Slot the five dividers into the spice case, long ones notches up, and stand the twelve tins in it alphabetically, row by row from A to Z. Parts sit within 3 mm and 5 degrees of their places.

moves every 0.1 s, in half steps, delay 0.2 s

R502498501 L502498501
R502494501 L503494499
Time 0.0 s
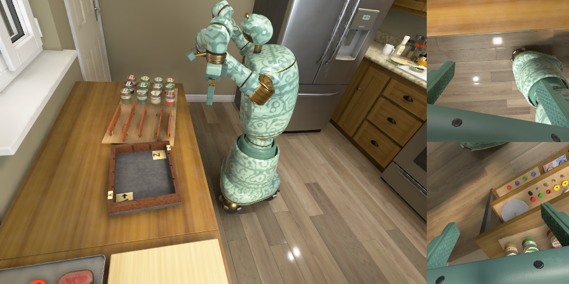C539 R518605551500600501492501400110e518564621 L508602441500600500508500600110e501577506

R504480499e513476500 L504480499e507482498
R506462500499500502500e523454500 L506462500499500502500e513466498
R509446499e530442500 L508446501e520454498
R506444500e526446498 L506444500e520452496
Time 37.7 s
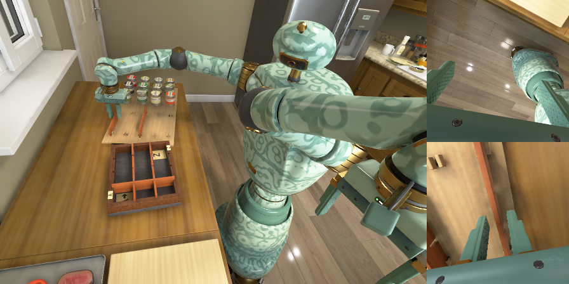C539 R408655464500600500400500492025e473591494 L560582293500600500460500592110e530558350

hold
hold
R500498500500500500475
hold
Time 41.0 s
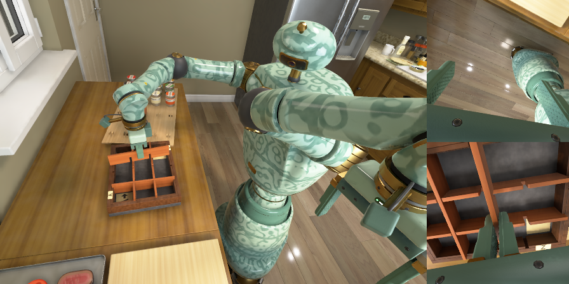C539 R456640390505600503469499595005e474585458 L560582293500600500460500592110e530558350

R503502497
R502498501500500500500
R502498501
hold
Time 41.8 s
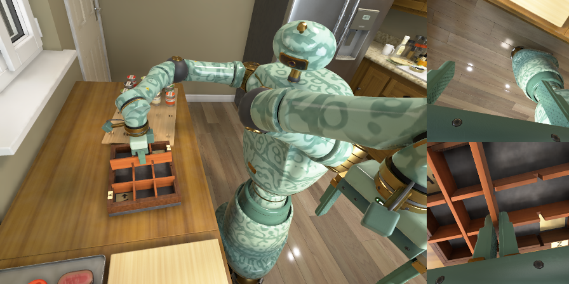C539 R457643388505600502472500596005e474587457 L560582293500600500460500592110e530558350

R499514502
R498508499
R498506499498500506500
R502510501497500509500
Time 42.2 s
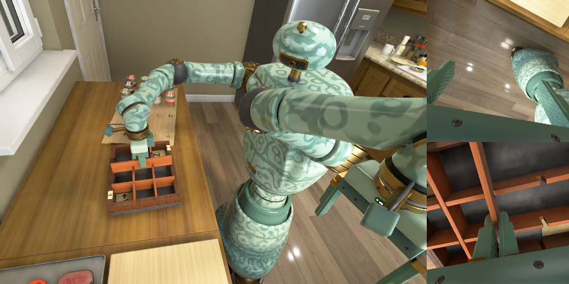C539 R457646388505600502472500596005e474589457 L560582293500600500460500592110e530558350

R504516501
R502522501
R502526501
R502526501
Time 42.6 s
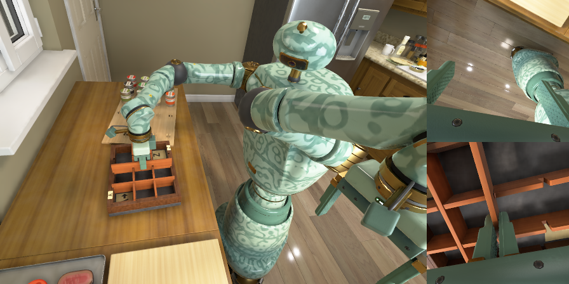C539 R457650388501600500472500596005e474591459 L560582293500600500460500592110e530558350

R501520503
R501512503
hold
hold
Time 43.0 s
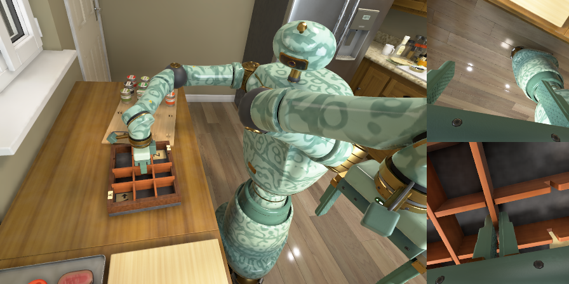C539 R457654389501600500472500596005e474594459 L560582293500600500460500592110e530558350

R500500500
hold
R502500501500500500517
hold
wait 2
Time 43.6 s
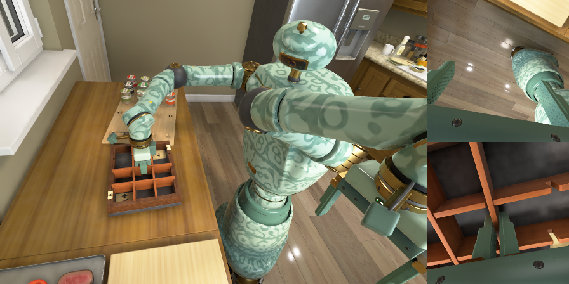C539 R457654389501600500472500596022e474594459 L560582293500600500460500592110e530558350

R500496500
R500478500
R500452500
R501422504500498500500e501462504
R498408512500494500500
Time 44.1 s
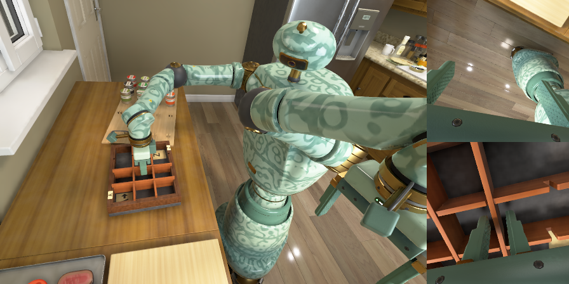C539 R457650389501600500472500596022e474591459 L560582293500600500460500592110e530558350

R492426535500482500500
R486458561502470501500
R481484576502464501500
R482494576500462500500
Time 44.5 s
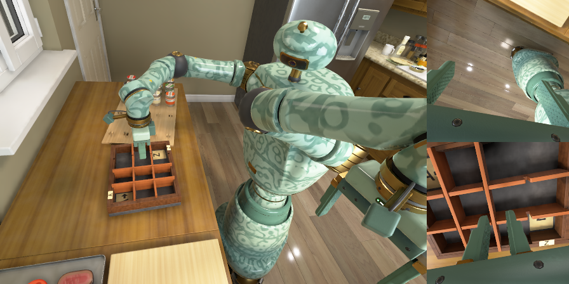C539 R455636395500600501461500592022e473583465 L560582293500600501460500592110e530558350

R483498575501462498500
R481498574501462498503
R481498574500462500500
R482500576500464500500
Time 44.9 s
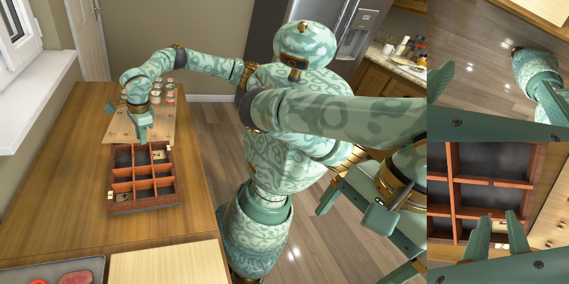C539 R451635411500600500437500578026e472581480 L560582293500600501460500592110e530558350

R482500576500464500500
R481498576500462500500
R481500574502462501500
R481498574502462501500
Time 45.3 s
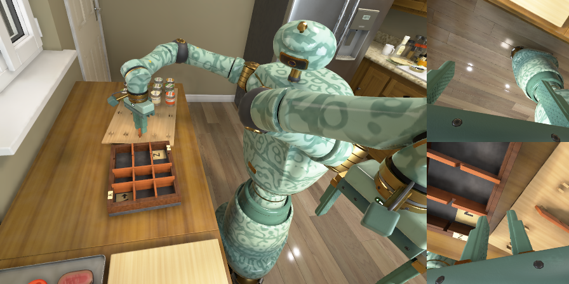C539 R446635427500600500419500558025e474580494 L560582293500600501460500592110e530558350

R481498574500464500500
R483498575500464500500
R482500576502462501500
R481500576502462501500
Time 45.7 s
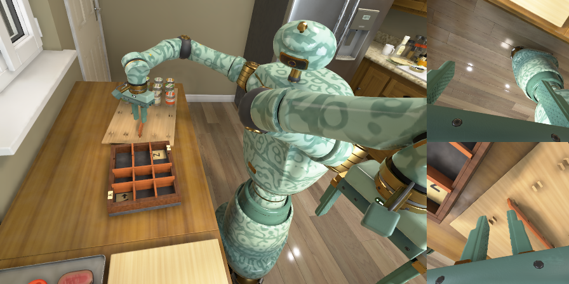C539 R442635442500600500406500534025e478580505 L560582293500600501460500592110e530558350

R481500574501464498500
R481500574501464498500
R483506575500464500500
R484514566500466500500
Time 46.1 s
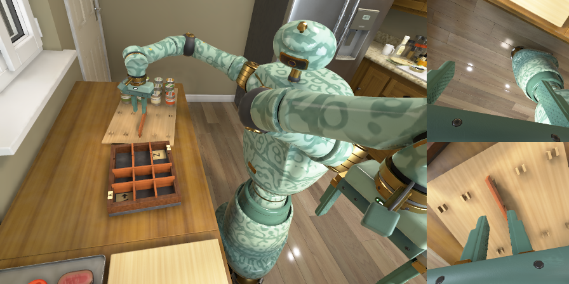C539 R438635457500600500400500508025e482580515 L560582293500600501460500592110e530558350

R490526543502478501500
R497530516
R501520503
R502506501500500500500
